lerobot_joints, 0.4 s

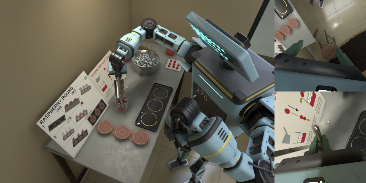R joints 127 66 -121 102 -93 94 142, 422 -469 1045, -11 -30 -95, -95 32 1, 15. L joints 115 35 -70 95 104 -116 65, 440 180 1248, 0 0 -100, 1 100 0, 110. Torso joints 499. Base. Camera 748 464 1970, -30 -61 -74, -90 44 1
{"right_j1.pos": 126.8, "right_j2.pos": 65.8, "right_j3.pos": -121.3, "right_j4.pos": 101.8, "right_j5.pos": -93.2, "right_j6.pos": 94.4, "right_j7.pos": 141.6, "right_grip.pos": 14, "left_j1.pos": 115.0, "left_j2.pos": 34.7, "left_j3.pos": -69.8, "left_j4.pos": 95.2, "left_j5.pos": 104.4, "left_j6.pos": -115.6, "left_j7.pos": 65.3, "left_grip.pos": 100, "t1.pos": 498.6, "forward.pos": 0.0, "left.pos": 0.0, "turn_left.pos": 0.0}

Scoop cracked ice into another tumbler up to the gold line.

{"right_j1.pos": 125.1, "right_j2.pos": 76.5, "right_j3.pos": -117.6, "right_j4.pos": 98.9, "right_j5.pos": -85.9, "right_j6.pos": 84.8, "right_j7.pos": 129.3, "right_grip.pos": 0, "left_j1.pos": 115.0, "left_j2.pos": 34.7, "left_j3.pos": -69.8, "left_j4.pos": 95.2, "left_j5.pos": 104.4, "left_j6.pos": -115.7, "left_j7.pos": 65.3, "left_grip.pos": 100, "t1.pos": 498.6, "forward.pos": 0.0, "left.pos": 0.0, "turn_left.pos": 0.0}
